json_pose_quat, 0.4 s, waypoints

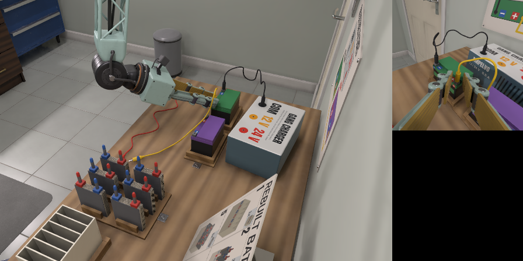R 689 -496 114, 59 -66 -47, -74 -67 0, 27. Base. Camera -142 -784 715, 71 28 -64, 38 -92 2
{"arm": {"position": [0.689, -0.496, 0.114], "rotation": [0.210, 0.783, -0.348, 0.471], "gripper": 0.027}, "base": [0.000, 0.000, 0.000]}

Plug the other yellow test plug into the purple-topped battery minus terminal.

{"arm": {"position": [0.603, -0.437, 0.152], "rotation": [0.153, 0.847, -0.371, 0.349]}}
